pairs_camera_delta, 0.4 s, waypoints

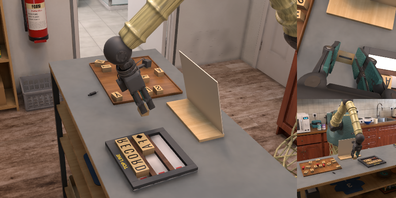R -15 12 1273, 34 69 64, 35 54 -76, 41. Base. Camera 752, 4 -86 -51

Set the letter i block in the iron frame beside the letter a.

position x=+14 y=+35 z=-60 rotation rx=+2.3 ry=-32.4 rz=-18.1 grip=-10 | base forward=+0 left=+0 turn_left=+0.0
